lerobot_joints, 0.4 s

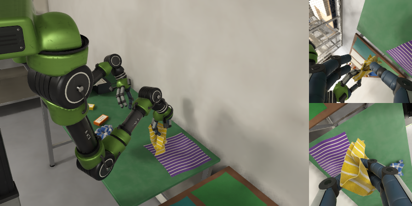R joints -21 12 106 -20 -81 -138, 571 -59 282, 7 16 -99, -93 37 -1, 0, tips 0 -7 146, 12 4 147, -12 4 148. L joints 12 14 101 30 -100 -143, 527 164 314, -26 -74 -62, 79 20 -57, 35, tips 0 27 145, 12 -26 146, -12 -26 146. Torso joints 842. Base. Camera -121 -848 1071, 54 66 -52, 80 -59 9
{"right_j1.pos": -20.6, "right_j2.pos": 11.8, "right_j3.pos": 106.2, "right_j4.pos": -20.2, "right_j5.pos": -81.1, "right_j6.pos": -137.7, "right_grip.pos": 0, "right_thumb_x.pos": 0.0, "right_thumb_y.pos": -7.1, "right_thumb_z.pos": 145.6, "right_index_x.pos": 11.5, "right_index_y.pos": 4.2, "right_index_z.pos": 146.6, "right_middle_x.pos": -11.5, "right_middle_y.pos": 3.9, "right_middle_z.pos": 148.0, "left_j1.pos": 11.9, "left_j2.pos": 14.4, "left_j3.pos": 101.2, "left_j4.pos": 30.1, "left_j5.pos": -99.6, "left_j6.pos": -142.6, "left_grip.pos": 28, "left_thumb_x.pos": 0.0, "left_thumb_y.pos": 26.8, "left_thumb_z.pos": 144.9, "left_index_x.pos": 11.5, "left_index_y.pos": -25.8, "left_index_z.pos": 146.4, "left_middle_x.pos": -11.5, "left_middle_y.pos": -25.7, "left_middle_z.pos": 146.3, "t1.pos": 842.4, "forward.pos": 0.0, "left.pos": 0.0, "turn_left.pos": 0.0}

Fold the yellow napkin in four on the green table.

{"right_j1.pos": -21.4, "right_j2.pos": 13.7, "right_j3.pos": 106.5, "right_j4.pos": -24.9, "right_j5.pos": -84.9, "right_j6.pos": -130.5, "right_grip.pos": 0, "right_thumb_x.pos": 0.0, "right_thumb_y.pos": 22.7, "right_thumb_z.pos": 126.2, "right_index_x.pos": 11.5, "right_index_y.pos": -18.8, "right_index_z.pos": 133.3, "right_middle_x.pos": -11.5, "right_middle_y.pos": -22.1, "right_middle_z.pos": 132.7, "left_j1.pos": 18.3, "left_j2.pos": 14.8, "left_j3.pos": 92.0, "left_j4.pos": 39.0, "left_j5.pos": -101.5, "left_j6.pos": -133.9, "left_grip.pos": 28, "left_thumb_x.pos": 0.0, "left_thumb_y.pos": 26.8, "left_thumb_z.pos": 144.9, "left_index_x.pos": 11.5, "left_index_y.pos": -26.4, "left_index_z.pos": 146.3, "left_middle_x.pos": -11.5, "left_middle_y.pos": -25.5, "left_middle_z.pos": 146.0, "t1.pos": 842.4, "forward.pos": 0.0, "left.pos": 0.1, "turn_left.pos": 0.0}
